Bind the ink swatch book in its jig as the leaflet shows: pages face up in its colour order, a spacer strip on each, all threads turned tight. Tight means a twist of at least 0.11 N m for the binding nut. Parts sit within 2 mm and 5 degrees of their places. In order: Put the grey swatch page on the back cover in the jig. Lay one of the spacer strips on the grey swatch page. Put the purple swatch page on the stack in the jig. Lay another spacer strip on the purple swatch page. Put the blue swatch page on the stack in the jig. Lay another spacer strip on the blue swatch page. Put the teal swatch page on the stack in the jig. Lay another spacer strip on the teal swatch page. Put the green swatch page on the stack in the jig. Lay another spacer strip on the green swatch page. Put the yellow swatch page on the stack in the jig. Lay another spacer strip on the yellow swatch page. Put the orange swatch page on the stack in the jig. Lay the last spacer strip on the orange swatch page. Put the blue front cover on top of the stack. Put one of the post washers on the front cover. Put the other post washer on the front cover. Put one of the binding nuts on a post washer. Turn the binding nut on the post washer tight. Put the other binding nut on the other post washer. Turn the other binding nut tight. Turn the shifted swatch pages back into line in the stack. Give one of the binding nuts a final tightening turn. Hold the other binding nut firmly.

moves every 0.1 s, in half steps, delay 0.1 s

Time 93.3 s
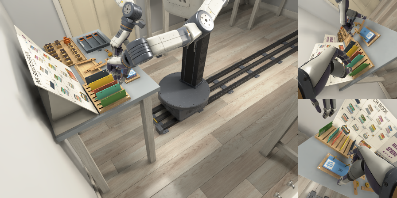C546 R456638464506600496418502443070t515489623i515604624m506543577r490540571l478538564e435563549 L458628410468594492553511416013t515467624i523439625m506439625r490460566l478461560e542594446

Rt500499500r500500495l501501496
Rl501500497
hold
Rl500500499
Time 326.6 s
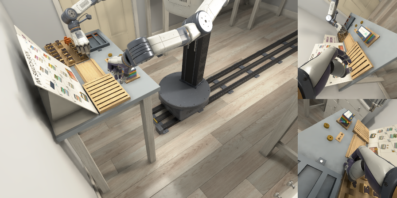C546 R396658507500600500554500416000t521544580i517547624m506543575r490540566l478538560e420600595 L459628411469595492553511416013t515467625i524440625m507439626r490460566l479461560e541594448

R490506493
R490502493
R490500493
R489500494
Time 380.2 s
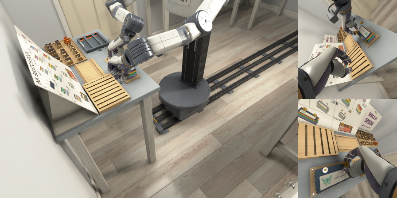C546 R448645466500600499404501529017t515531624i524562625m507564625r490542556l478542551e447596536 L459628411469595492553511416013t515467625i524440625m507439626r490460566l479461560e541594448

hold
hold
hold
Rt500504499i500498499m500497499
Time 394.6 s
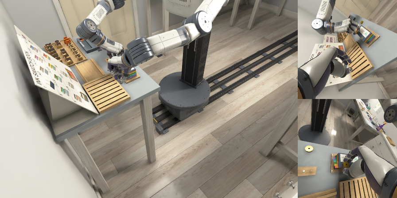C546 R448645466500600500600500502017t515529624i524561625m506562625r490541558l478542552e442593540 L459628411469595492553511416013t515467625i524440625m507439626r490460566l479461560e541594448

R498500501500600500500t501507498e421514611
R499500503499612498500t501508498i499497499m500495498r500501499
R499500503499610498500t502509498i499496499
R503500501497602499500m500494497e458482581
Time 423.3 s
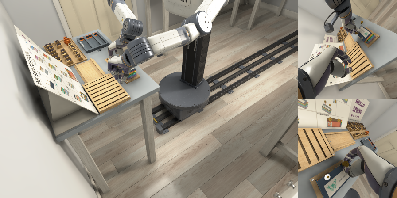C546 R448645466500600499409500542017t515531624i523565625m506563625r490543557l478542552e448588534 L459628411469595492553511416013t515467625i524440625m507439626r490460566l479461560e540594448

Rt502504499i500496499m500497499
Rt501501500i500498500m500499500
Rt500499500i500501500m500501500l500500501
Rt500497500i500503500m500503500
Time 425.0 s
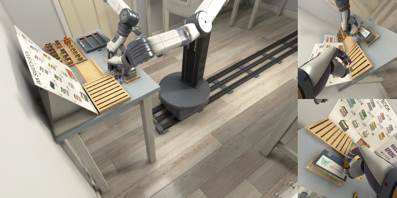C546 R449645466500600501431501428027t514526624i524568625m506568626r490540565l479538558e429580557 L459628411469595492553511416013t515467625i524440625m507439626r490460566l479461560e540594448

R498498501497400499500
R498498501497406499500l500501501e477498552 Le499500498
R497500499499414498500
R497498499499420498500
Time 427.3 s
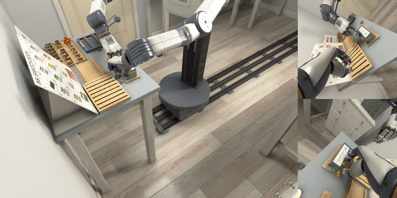C546 R448645466500600499562499422021t515529624i524565625m506565626r490541566l478539559e426593565 L459628411469595492553511416013t515467625i524440625m507439626r490460566l479461560e541594448

Rt500505498m500497498r500500497l501500497
Rt500503499m500498499
R500500500500502500500m500498500r500500497l500500497
R500500500500526500500t500503500m500497500r500500497
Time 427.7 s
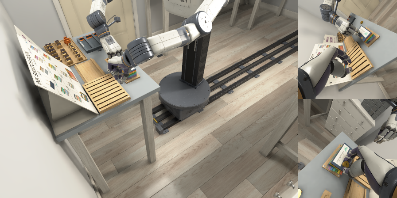C546 R448646466500600499562499421019t515530624i524564625m506564625r490540563l479539556e426593565 L459628411469595492553511416013t515467625i524440625m507439626r490460566l479461560e541594448

R500500500500556500500t500504499i500498500l500501498
R500500500500574500500r500501498
R503500501500580500500t502505499i499497500r500501498l500501498e491480519
R504500498500580500500
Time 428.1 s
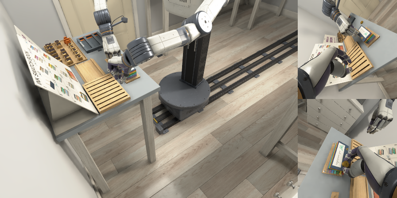C546 R448646467499600500521500402018t514531624i524564625m506563625r490541560l479540554e423589569 L459628411469595492553511416013t515467625i524440625m507439626r490460566l479461560e541594448

R502500499500582500500t503505499i499497499m500498499r500501498
R502500499500588500500t503506499m500497499
R502500499500594500500t503507499i500497499r499501498l500501499
R503500497500602500500l500501498
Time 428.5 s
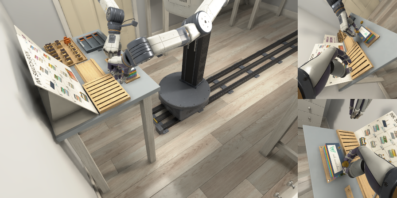C546 R448646467500600500462500408017t514531624i524564625m506562625r490542558l478541553e425588566 L459628411469595492553511416013t515467625i524440625m507439626r490460566l479461560e541594448

R503500497500606500500t503508498i499496499m500497499r500501498e536506424
R503500497500610500500
R500500496503608501500e552506412
R501502497503610501500
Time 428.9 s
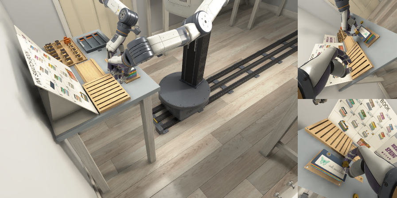C546 R448645467500600499413500450017t514531624i523564625m507562625r490543556l478542551e430590556 L459628411469595492553511416013t515467625i524440625m507439626r490460566l479461560e541594448

R501500497503610501500e564508418
R504502498502610499500e569482416
R501500497502600499500e566458424
R501500497503564501500t506507498m499496498
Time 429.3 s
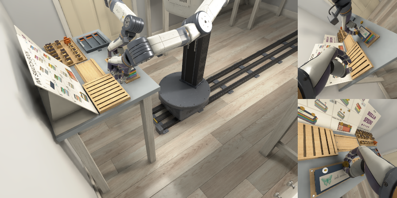C546 R448645466500600499405500531017t511531624i523564625m507563625r490543556l478542551e445587536 L459628411469595492553511416013t515467625i524440625m507439626r490460566l479461560e541595448

R502500499
Rt508507499m499494498
hold
hold
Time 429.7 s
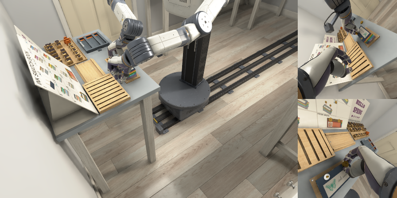C546 R448645466500600500409500541017t513531624i524564625m505562625r490543556l478542551e447586534 L459628411469595492553511416013t515467625i524440625m507439626r490460566l479461560e541595448

Rt505505499m500498499
Rt501501500i500499500m500499500
Rt499498500i500501500m500502500
Rt500496500i500503500m500504500
Ri500503500
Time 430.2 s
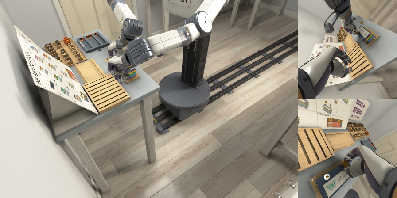C546 R448645466500600500409500541020t512530624i524566625m505563625r490543556l478542551e447586534 L459628411469595492553511416013t515467625i524440625m507439626r490460566l479461560e541595448

hold
Rm500502500r500500501l500500501
Rt501499500r500499502
R500500500500490500500t502498500m501502500r500498506l501498505
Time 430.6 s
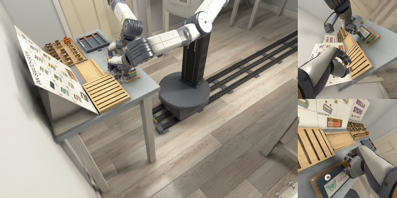C546 R448645466500600500409500541025t513527624i524568625m505567625r490543557l478542552e448587534 L459628411469595492553511416013t515467625i524440625m507439626r490460566l479461560e541595448

R500500500500448500500r500499504l500499503e468478530
R498500501500404500500l501497504
R499500503499380498500r500500502l501498503
R500500504499386498500l501499503e435478580
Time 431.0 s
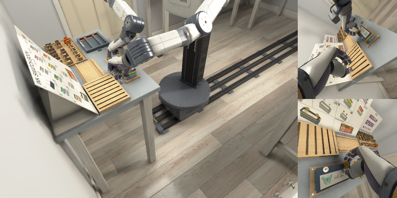C546 R448646466500600501400500498027t515526624i524568625m506568625r490541561l479539556e442583539 L459628411469595492553511416013t515467625i524440625m507439626r490460566l479461560e541594448

R501500502500428500500r500500502
R500498500500472500500r500500502
Rl500501501
hold
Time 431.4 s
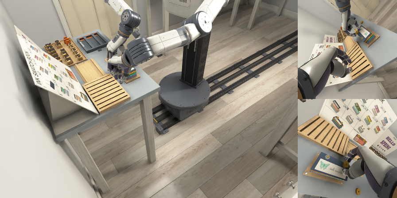C546 R448645466500600501410500456028t515525624i524568625m506568625r490541564l479539559e433580550 L459628411469595492553511416013t515467625i524440625m507439626r490460566l479461560e541595448

Rt500504500i500495500m500496500r500499502l500500501
hold
Ri500494500m500496501
Rt500503500i500494499m500495500
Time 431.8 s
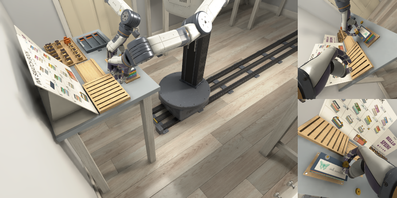C546 R448645466500600501410500457021t515529624i524564626m506565625r490540566l479539560e433580550 L459628411469595492553511416013t515467625i524440625m507439626r490460566l479461560e541595448

Rt500500501i500499500m500495500
Rt501505499i499497499m500497498r500500499
Rt502517495i498492498m500494497r500500497l500501498
Rt503525491i498488496m499490495l501500497
Rt501519494i499491497m499492497r500500497l501500497
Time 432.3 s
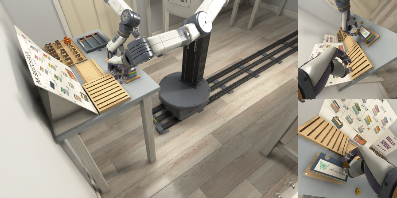C546 R448645466500600501410501457017t515530624i524561625m507563625r490540564l479539558e433580550 L459628411469595492553511416013t515467625i524440625m507439626r490460566l479461560e541595448

Rt501520493i498489496m499490496r500500497l501500497
hold
Rt502521493m500489496r500500497l500500498
Rr499500497l500500498
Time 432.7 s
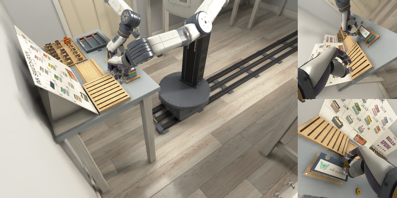C546 R448645466500600501410500457016t515531624i523561625m506562625r491540561l479539555e433580550 L459628411469595492553511416013t515467625i524440625m507439626r490460566l479461560e541595448

Rt502522492i499488496l500500498
Rm500489495r500501497l500501498
R503500501t502523492i498488496r500501498
Rt501524491l500501499
Rm499488495r500501499l500501499
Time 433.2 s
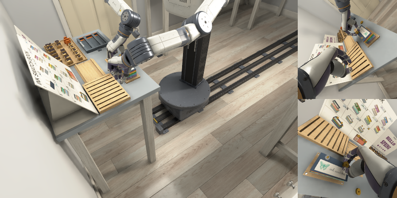C546 R448645466500600501410500457016t515531624i524560625m507562625r490541557l479540552e433580550 L459628411469595492553511416013t515467625i524440625m507439626r490460566l479461560e541595448

R502498499t502525491
hold
Rt502526490i498487495m499487494r499501499l500501499
Ri498486495
R500500500500504500500r500502499
R500500500500512500500r500501500
R500500500500516500500
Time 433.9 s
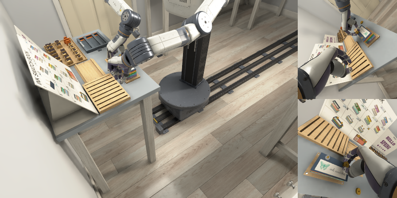C546 R448645466500600500409500459015t515531624i525560625m505562625r490543556l478542551e434580549 L459628411469595492553511416013t515467625i524440625m507439626r490460566l479461560e541595448

R503500501500518500500
R501502502500518500500
R501502502500520500500
R501502502500520500500
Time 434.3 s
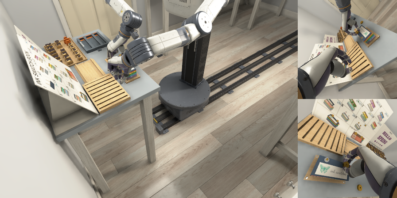C546 R448645466500600500404500471015t513531624i525559625m505563625r490543556l478542551e435581546 L459628411469595492553511416013t515467625i524440625m507439626r490460566l479461560e541595448

R503500501500518500500
R501500502500518500500t506526489m500485493
R501500502500518500500
R500500500500520500500
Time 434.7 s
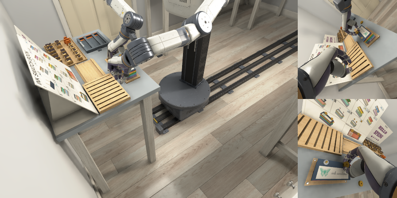C546 R449645466500600500401500483014t512532623i525559625m505563625r490543556l478542551e437582544 L459628411469595492553511416013t515467625i524440625m507439626r490460566l479461560e541595448

R500500500500520500500t506517495i497491497m500489496e511498486
R500500500500520500500t507520493i496490496m500487495
R500500500500518500500t509522492i496488496m500486494
R501500502500516500500t509526490i496487495m500484493
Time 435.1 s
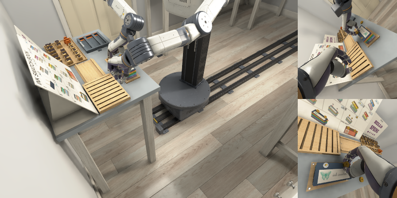C546 R448645466500600500400500497014t511532623i525559625m506563626r490543556l478542551e440583541 L459628411469595492553511416013t515467625i524440625m507439626r490460566l479461560e541594448

R501500502500512500500
R501500502502508499500t510525490
R501500502502506499500
R501500502500508500500
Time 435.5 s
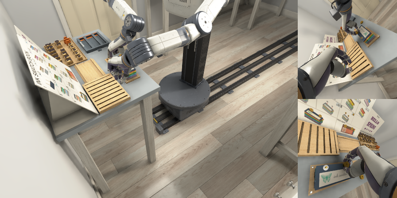C546 R448645466500600500400500504014t511532623i524559625m506563626r490543556l478542551e441583540 L459628411469595492553511416013t515467625i524440625m507439626r490460566l479461560e541595448

R501500502500508500500
R501500502500506500500
R500500500500500500500
Rt511526490
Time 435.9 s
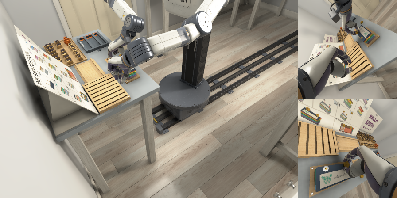C546 R448645466499600500400499508014t512532623i524559625m506563626r490543556l478542551e441584539 L459628411469595492553511416013t515467625i524440625m507439626r490460566l479461560e541595448

hold
hold
R501500502500500500500
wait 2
Rt507520493i498490496m499488495
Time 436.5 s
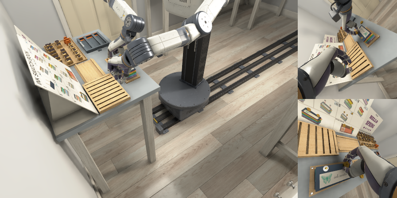C546 R448645466499600500400499507015t514532624i525560625m506564626r490543556l478542551e441583540 L459628411469595492553511416013t515467625i524440625m507439626r490460566l479461560e541595448

Rt503507498i499496499m500496498
Rt500499500i500501500m500501500
Rt500497500i499503500m501503500
R500500500t500495500i500505500m500504500
Rt501490500i500511499m500509499r500498504l500498504
Rt501492500i499512499r500499504l500499503
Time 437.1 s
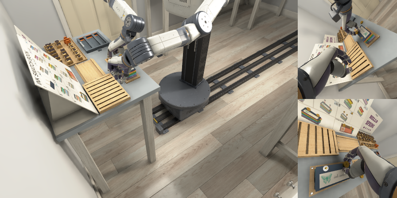C546 R448645466499600500400499507027t514526624i525566625m506569625r490542557l478541551e441584540 L459628411469595492553511416013t515467625i524440625m507439626r490460566l479461560e541595448

Rt501496501i499507500m500503500r500498507l501498506
Ri499501500l501500503
Rr500500503l500500503
Ri500498500r500500502l500500502
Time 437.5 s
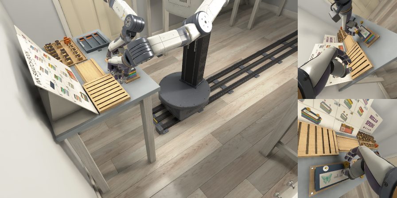C546 R448645466500600500400500507036t514522625i523572625m506572625r490541564l478540557e441584540 L459628411469595492553511416013t515467625i524440625m507439626r490460566l479461560e541594448

R500498500t501500500r500500502
R500492500
R500478500r500500501l500500501
R499464503500496500500r500500501
R499462512500480500500
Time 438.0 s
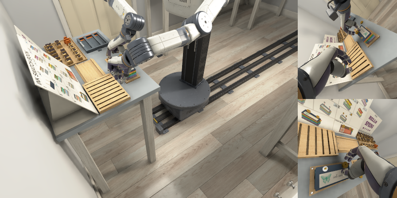C546 R448641466499600500400499506035t515522625i524572625m506572625r490540566l478540559e441582540 L459628411469595492553511416013t515467625i524440625m507439626r490460566l479461560e541594448

R498468521500460500500l501499501
R498482525500448500500e459478554
R499494527500444500500e457482561
R499502527500444500500e460490562
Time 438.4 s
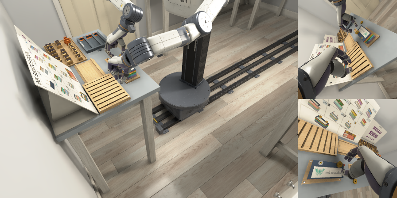C546 R448637471499600500403499474035t515522625i524572625m506572625r490540566l479539560e433577550 L459628411469595492553511416013t515467625i524440625m507439626r490460566l479461560e541594448

R499504527500444500500e462492566
R499504527502444499500
R497502528502444499500
R497502528499444498500
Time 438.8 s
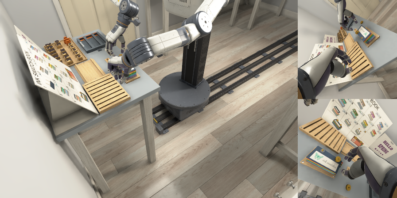C546 R448638476499600500421500438035t515522625i524572625m506572625r490540566l479539560e426576563 L459628411469595492553511416013t515467625i524440625m507439626r490460566l479461560e541595448

R497502528499444498500
R500504529499444498500e480496566
R499504527500446500500
R499502527500446500500
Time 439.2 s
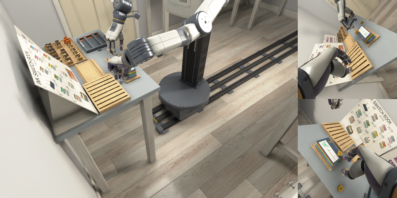C546 R447638482499600500451500413035t515522625i524572625m506572625r490540566l479539560e421576577 L459628411469595492553511416013t515467625i524440625m507439626r490460566l479461560e541595448

R499502527500444500500
R497504528499444498500
R497504528502444499500
R497504528502444499500e496494539
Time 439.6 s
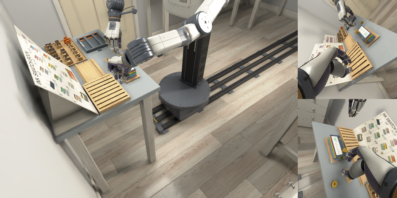C546 R447639488500600500489500401035t515522625i524572625m506572625r490540566l479539560e419577588 L459628411469595492553511416013t515467625i524440625m507439626r490460566l479461560e541595448

R499502527500444500500
R496502526497444499500
R499504527500444500500
R496504526500444500500
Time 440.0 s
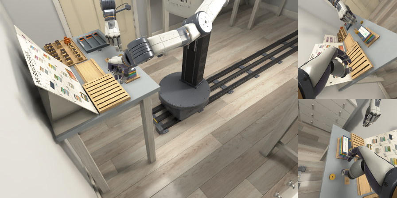C546 R447639493500600500528500404035t515522625i524572625m506572625r490540566l479539560e418578594 L459628411469595492553511416013t515467625i524440625m507439626r490460566l479461560e541595448

R499504527500442500500
R499504527500442500500
R499508527502442499500
R499516527502444499500e500522491
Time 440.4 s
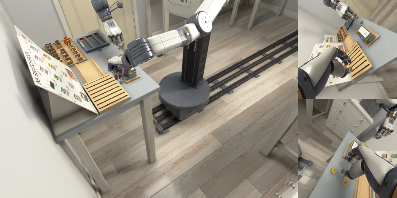C546 R447640499500600500563500423035t515522625i524572625m506572625r490540566l479539560e418583596 L459628411469595492553511416013t515467625i524440625m507439626r490460566l479461560e541594448

R498524525500446500500e500516487
R499542518500462500500e501522488
R500554511500478500500
R500540504
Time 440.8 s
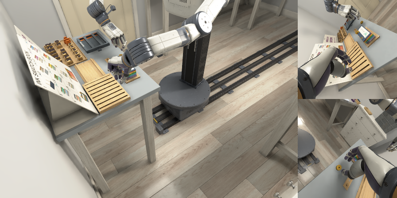C546 R446646502500600500581500442035t515522625i524572625m506572625r490540566l479539560e418586594 L459628411469595492553511416013t515467625i524440625m507439626r490460566l479461560e541595448

R498518501
hold
hold
R500516500
R500532500
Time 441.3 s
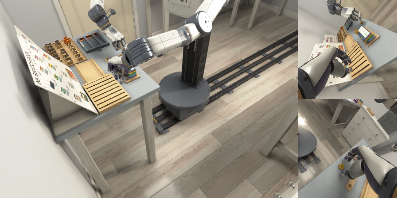C546 R446650502500600500583500444035t515522625i524572625m506572625r490540566l479539560e418589593 L459628411469595492553511416013t515467625i524440625m507439626r490460566l479461560e541594448

R500538500
R500530500
R500522500
R500518500
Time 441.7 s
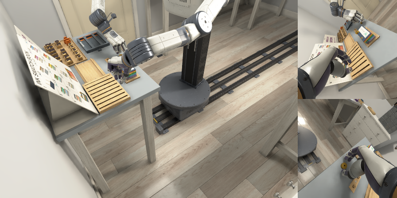C546 R446657502500600500583500444035t515522625i524572625m506572625r490540566l479539560e419592593 L459628411469595492553511416013t515467625i524440625m507439626r490460566l479461560e541594448

hold
hold
hold
Rt500513500i500489500m500488500
